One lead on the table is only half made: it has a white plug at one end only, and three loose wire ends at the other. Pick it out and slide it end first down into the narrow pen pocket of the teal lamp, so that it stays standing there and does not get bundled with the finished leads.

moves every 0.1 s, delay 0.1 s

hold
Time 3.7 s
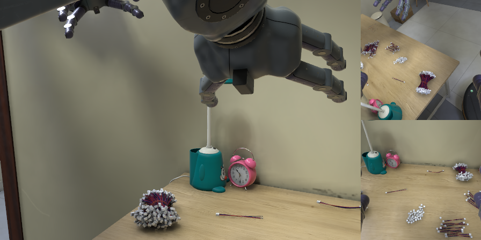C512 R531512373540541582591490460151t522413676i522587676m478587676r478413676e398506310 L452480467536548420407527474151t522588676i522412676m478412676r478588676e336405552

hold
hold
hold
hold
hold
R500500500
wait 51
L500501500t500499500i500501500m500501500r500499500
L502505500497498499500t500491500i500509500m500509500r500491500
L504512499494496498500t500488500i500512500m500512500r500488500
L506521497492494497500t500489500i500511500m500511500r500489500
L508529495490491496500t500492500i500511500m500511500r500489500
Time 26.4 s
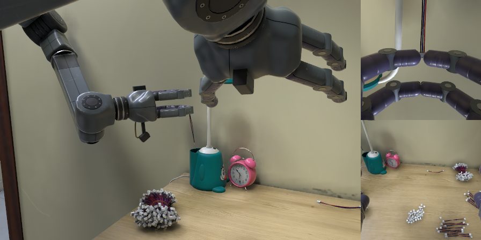C512 R531512373540541582591490460151t522413676i522587676m478587676r478413676e398506310 L505535486592495538462510592002t522512656i522490656m478493655r478508655e392482534

hold
hold
hold
hold
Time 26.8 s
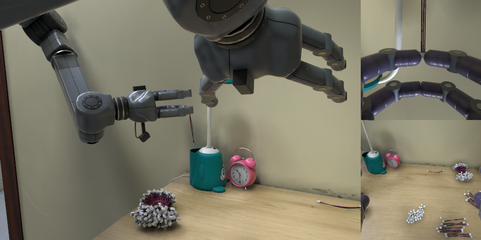C512 R531512373540541582591490460151t522413676i522587676m478587676r478413676e398506310 L505535486592495538462510592002t522512656i522491656m478493655r478508655e392482534

hold
hold
hold
hold
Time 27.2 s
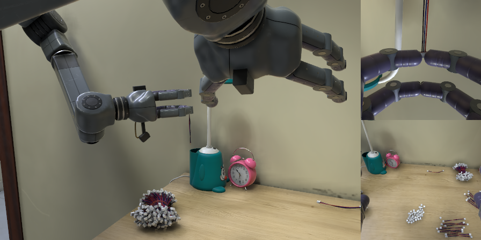C512 R531512373540541582591490460151t522413676i522587676m478587676r478413676e398506310 L505535486592495538462510592002t522513657i522491655m478493655r478508655e392482534

Lt500495497i500504498
hold
hold
hold
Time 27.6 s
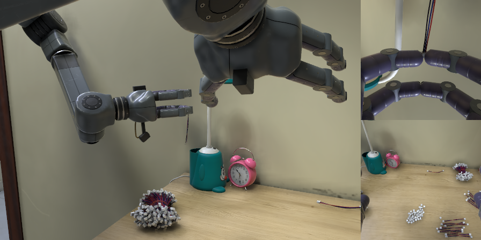C512 R531512373540541582591490460151t522413676i522587676m478587676r478413676e398506310 L505535486592495538462510592001t522513657i522493654m478493655r478508655e392482534

Lt500495496i500502500
hold
hold
hold
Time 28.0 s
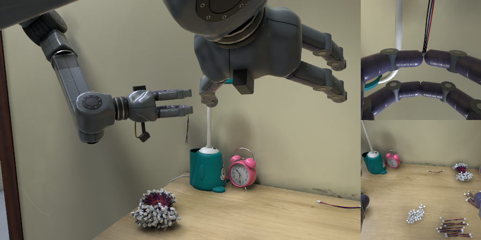C512 R531512373540541582591490460151t522413676i522587676m478587676r478413676e398506310 L505535486592495538462510592001t522513657i522492654m478493655r478508655e392482534

hold
hold
hold
hold
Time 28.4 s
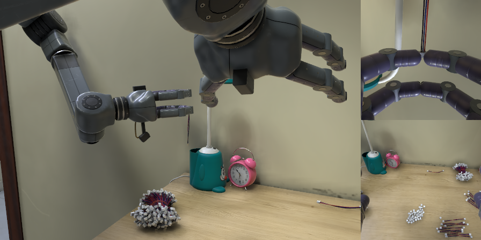C512 R531512373540541582591490460151t522413676i522587676m478587676r478413676e398506310 L505535486592495538462510592002t522512656i522490656m478493655r478508655e392482534

hold
hold
hold
hold
